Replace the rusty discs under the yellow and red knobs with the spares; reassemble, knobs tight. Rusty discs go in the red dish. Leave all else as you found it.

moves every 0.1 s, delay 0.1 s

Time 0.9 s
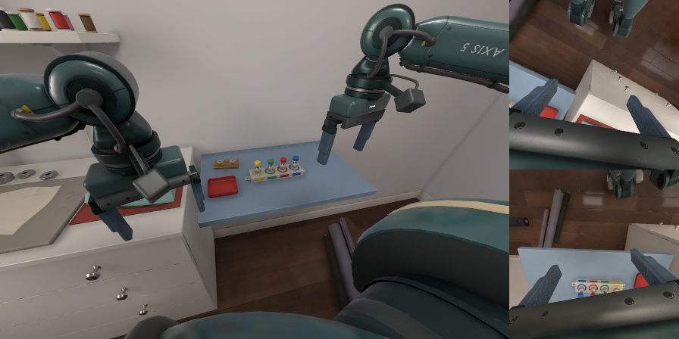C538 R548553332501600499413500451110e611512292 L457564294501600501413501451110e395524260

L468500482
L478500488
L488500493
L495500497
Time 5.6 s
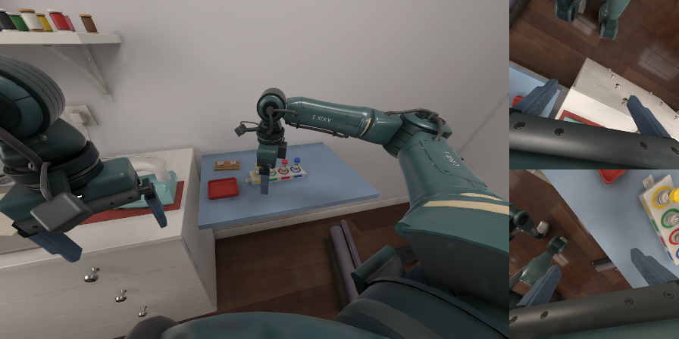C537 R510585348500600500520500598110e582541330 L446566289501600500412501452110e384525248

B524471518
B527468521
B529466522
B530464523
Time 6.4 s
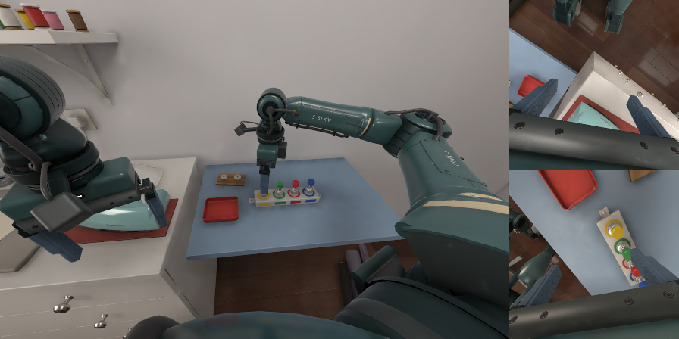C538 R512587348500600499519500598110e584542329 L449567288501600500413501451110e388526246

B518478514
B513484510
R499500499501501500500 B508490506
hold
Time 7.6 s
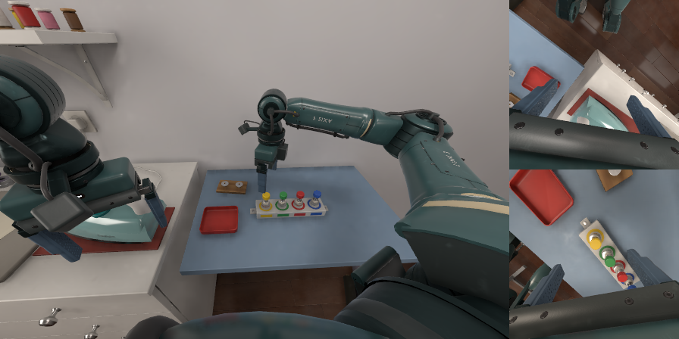C537 R511585346500600500542500591096e582540328 L446565288501600500412501452110e384524247

R501509501500551501460
R501509500500553500462
R500509500500553500500e501501501
R500509500500552501500e501501499
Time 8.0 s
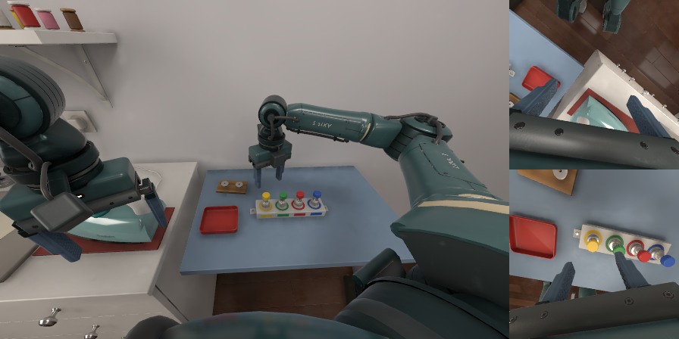C537 R511589347500600500592500539060e583542328 L446565288501600500412501452110e384524247

R500509501500552501500e503501499
R500509500500551500500e500502500
R500508500500542500500e500502500
R500508500500531500500
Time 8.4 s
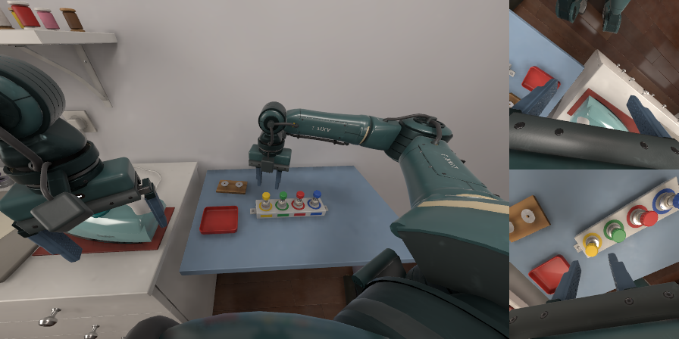C537 R511593347500600500595500467045e583542328 L445565288501600500412501452110e384524247

R500506500500517500500
hold
hold
hold
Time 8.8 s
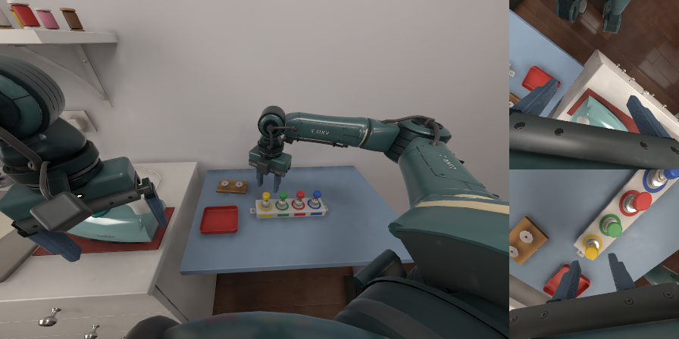C537 R511595347500600500586500448045e583543328 L446565288501600500412501452110e384524247

R499506501500500500497
R498514502
R498522502499500500500
R498525502
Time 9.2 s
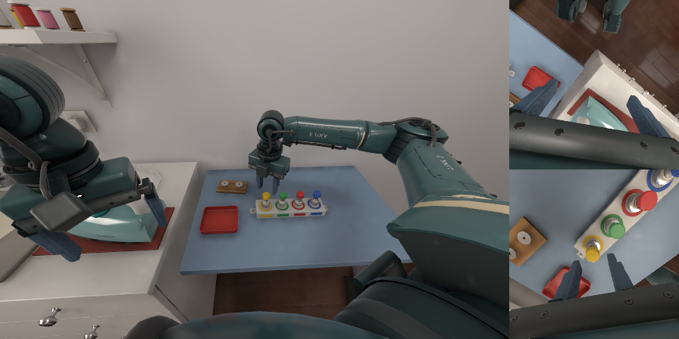C537 R510598347500600500586500448042e583544328 L446565288501600500412501452110e384524247

R499522502
R500515501
R500507500
hold
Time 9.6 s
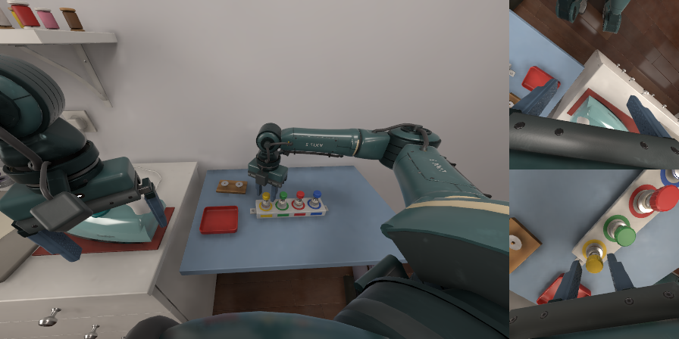C537 R510606348500600499586499448042e582547328 L446565288501600500412501452110e384524247

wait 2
R500499500500500500476
R500499500500496500500
R500500500500478500500
R500500500500458500500
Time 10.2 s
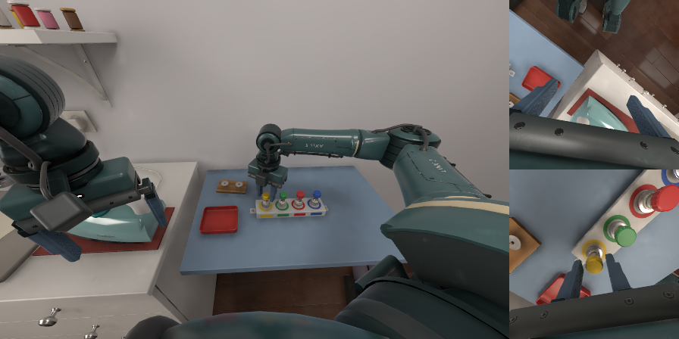C537 R510606348500600499587499450032e582547328 L446565288501600500412501452110e384524247

R500500501500447500500e498496501
R500500501500444500500
R500500501500444500500
R500500501500444500490
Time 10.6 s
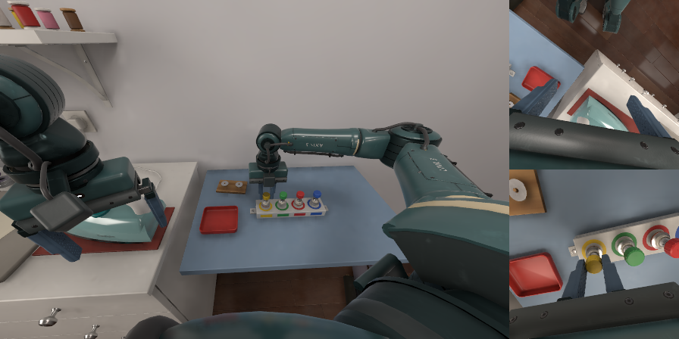C537 R510606348500600499599500516025e582546328 L446565288501600500412501452110e384524247

R500500501500444500500
R500500501500445500500
R500500501500445500500
R500500501500444499500e499495501
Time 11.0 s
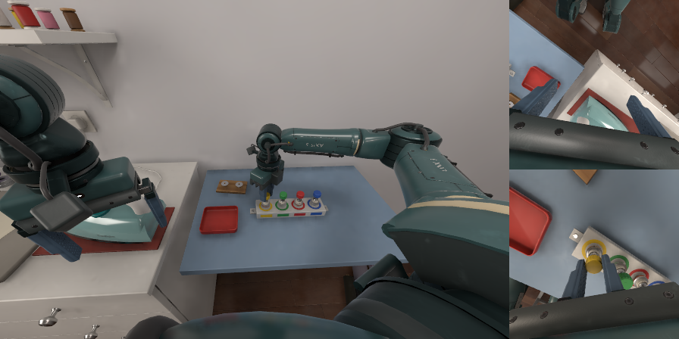C537 R510606348500600499557500582025e582547328 L446565288501600500412501452110e384524247

R500500501500444499500
R499500501500444500500
R499500500500444500500
R500500500500444500500
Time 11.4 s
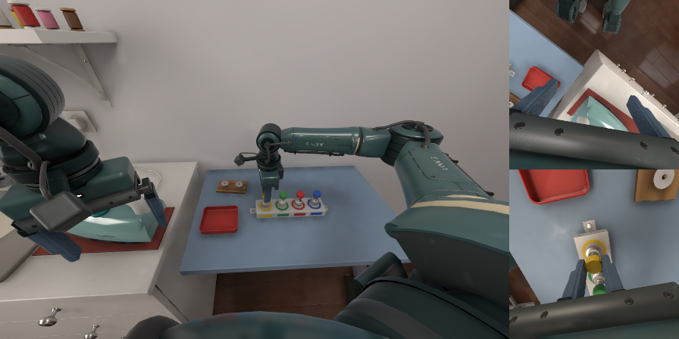C537 R510606348500600499481501598025e582545328 L446564288501600500412501452110e384524247

R500500500500445500500
R500500500500445499500
R500500500500444499500e498497501
R500500500500444500500
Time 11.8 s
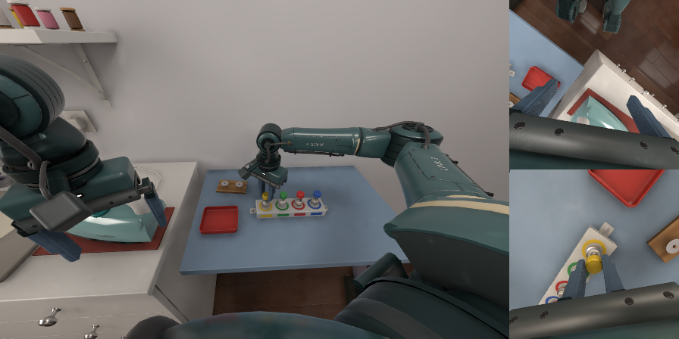C537 R510606348500600500417501555025e582546328 L446564288501600500412501452110e384524247

R500500500500444499500
R500500500500444499500
R500500500500444499500
R500500500500445499500
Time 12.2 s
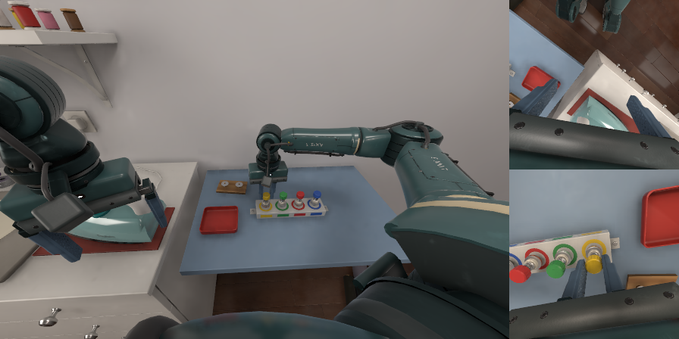C537 R510606348500600500403500478025e582546328 L446565288501600500412501452110e384524247

R500500500500445499500e499495501
R500500500500448499500
R500500500500466499500
hold
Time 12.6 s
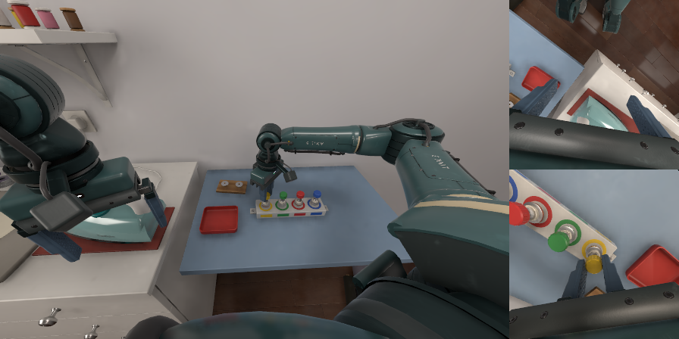C537 R510606348500600499446499416025e582544328 L445565288501600500412501452110e384524247

hold
hold
R500500500500500499510
R500500500500500499507
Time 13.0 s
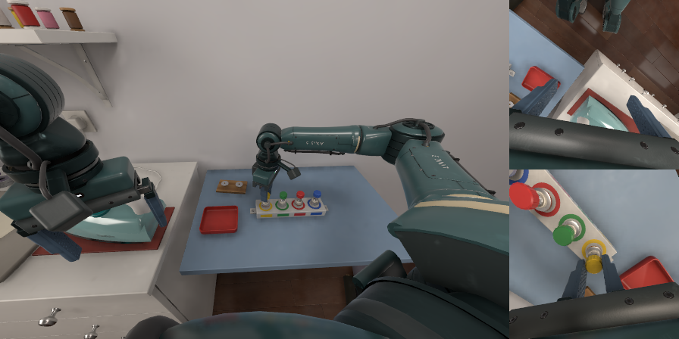C537 R510606348500600499456499410025e582544328 L446564288501600500412501452110e384524247

hold
hold
R500500500500512500500
R500500500500533500500
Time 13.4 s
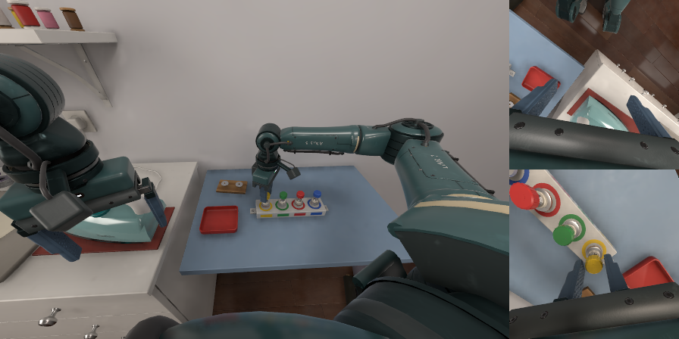C537 R510606348501600499455500411032e581544328 L446564288501600500412501452110e384524247

R501500500501550500500
R501500500501555500500
R500500500500556500500
R500500500500556500500
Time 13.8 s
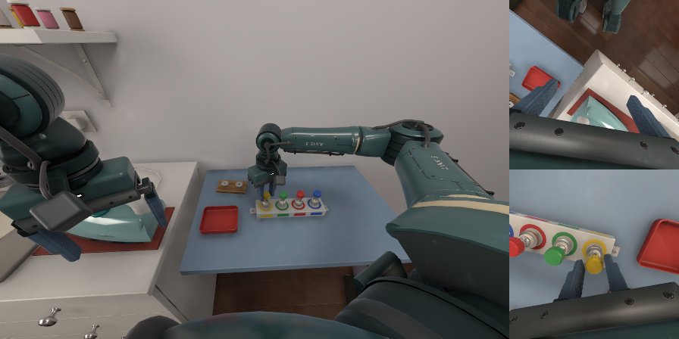C537 R510606348501600500409501460032e582545328 L446564288501600500412501452110e384524247

R500500500500557500500e500499500
R500500500500557501500
R500500500501556501500
R500501500500556500500
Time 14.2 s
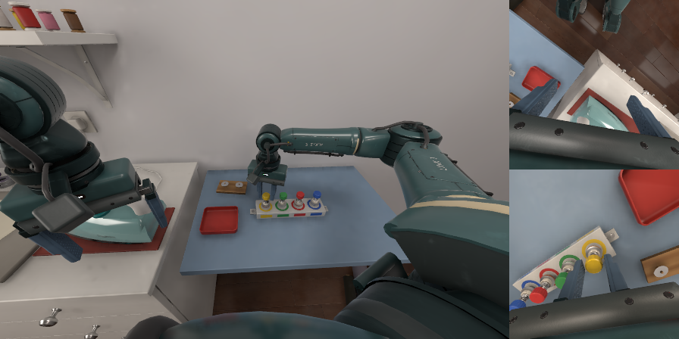C537 R512605348500600499408501540032e583544328 L447563289501600500412501453110e385522248

R500500500500556500500e498498501
R500500500500556500500
R500500500501556500500
R500500500500557500500
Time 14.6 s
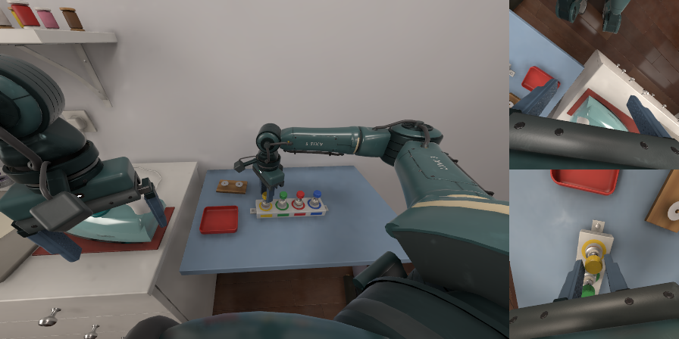C537 R510606348501600499464501593032e582545328 L446564288501600500412501452110e384524247

R500500500500556500500
R500500500500556500500
R500500500501556500500
R500500500501556500500e500499500
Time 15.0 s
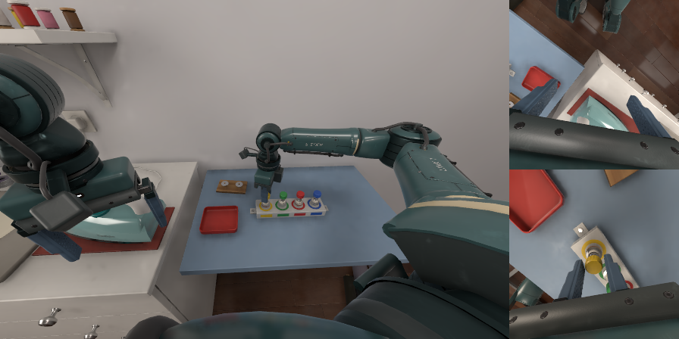C537 R510606348501600499543501590032e582546328 L446564288501600500412501452110e384524247

R500500500500556500500
R500500500500557500500
R500500500500556500500
R500500500500556500500
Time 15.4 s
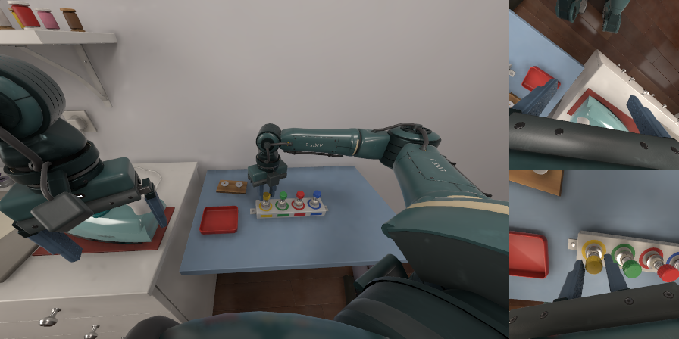C537 R510606348501600499595500531032e582547328 L446565288501600500412501452110e384524247

R500500500500556500500e501497500
R500500500501557500500
R500500500501556500500
R500500500500556500500
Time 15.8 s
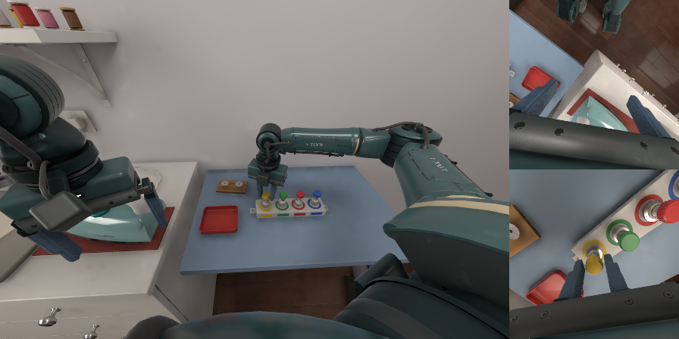C537 R510606348501600500588499452032e582546328 L446564288501600500412501452110e384524247

R500500500500544500500
R500500500500523500500
hold
R500500500
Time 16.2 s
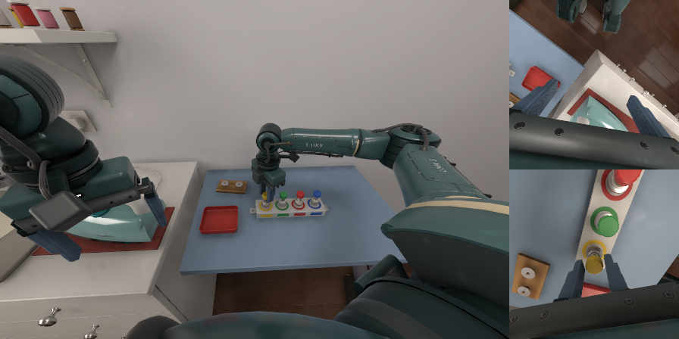C537 R510606348501600500554499416032e582547328 L446564288501600500412501452110e384524247

R500500500500500500485
hold
hold
hold
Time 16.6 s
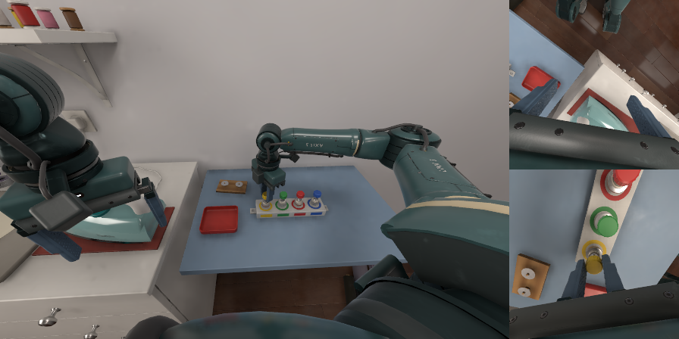C537 R510606348501600499554499416025e582547328 L446564288501600500412501452110e384524247

R500500500500487500500
R500500500500466500500
R500500500500450500500
R500500500500445500500
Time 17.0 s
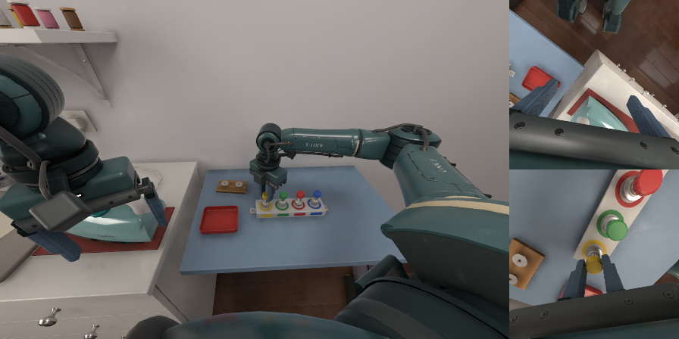C537 R510606348501600499577499436025e582547328 L446564288501600500412501452110e384524247

R500500500500444500500e498495501
R500500500500444500500
R500500500500444500500
R500500500500443499500
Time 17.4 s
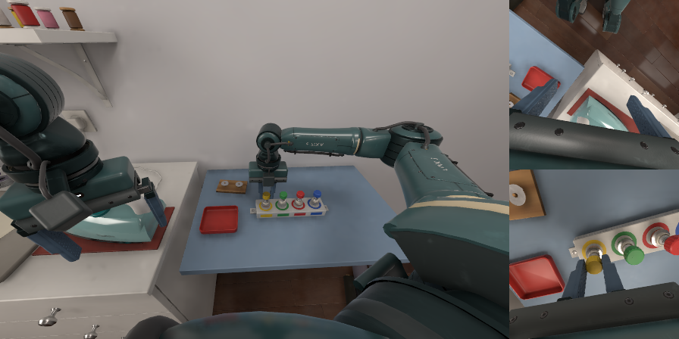C537 R510606348500600500599500511025e582546328 L446564288501600500412501452110e384524247

R500500500500443499500
R500500500500444499500
R500500500500444499500
R500500500500444499500e498497501
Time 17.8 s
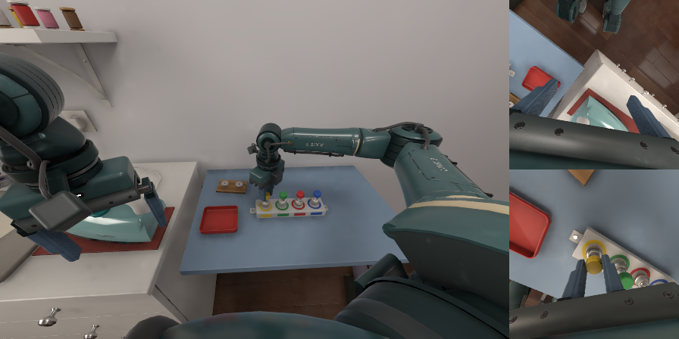C537 R510606348500600500560500580025e582546328 L446564288501600500412501452110e384524247

R500500500500444499500
R500500500500444499500
R500500500500444499500
R500500500500443499500
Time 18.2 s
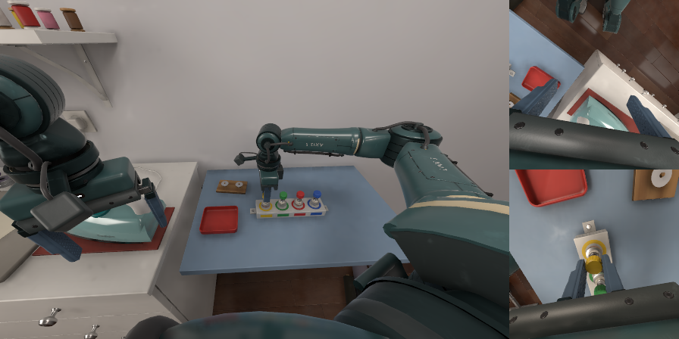C537 R510606348500600499484501599025e582546328 L446565288501600500412501452110e384524247

R500500500500443499500
R500500501500444500500e498496501
R500500501500444500500
R500500501500444499500
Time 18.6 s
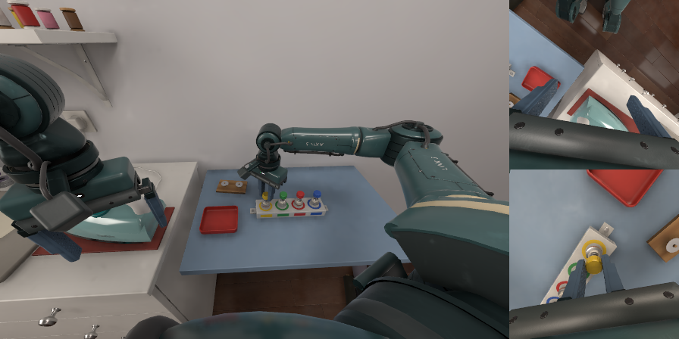C537 R510606348500600500417501556025e582545328 L446565288501600500412501452110e384524247

R500500501500443499500
R500500501500444499500
R500500501500444499500
R500500501500444499500e498496501
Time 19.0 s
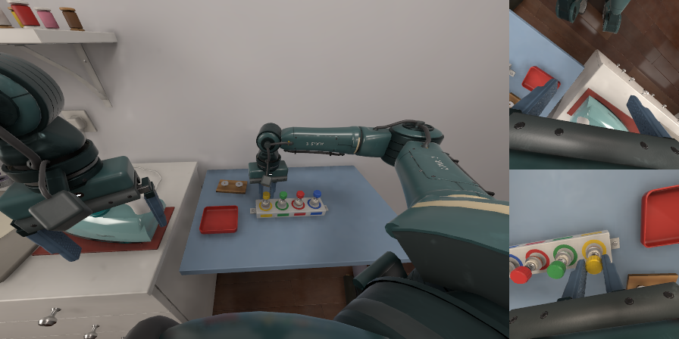C537 R510606348500600500402500479025e582545328 L446564288501600500412501452110e384524247

R500500501500444499500
R500500501500444499500
R500500501500456499500
R500500501500477499500
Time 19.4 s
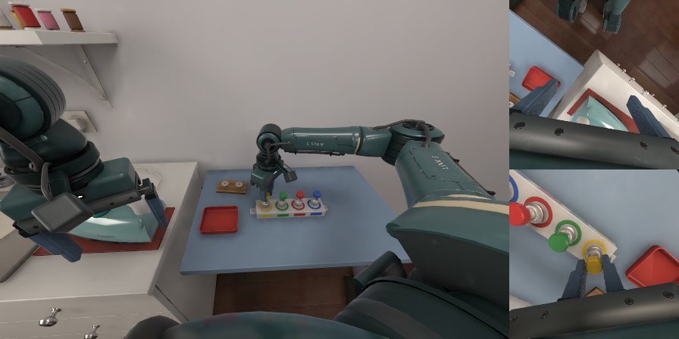C537 R512604348500600499446500416025e583543328 L447563289501600500412501453110e385522248

hold
hold
hold
R500500501500501500510
R500500501500501500507
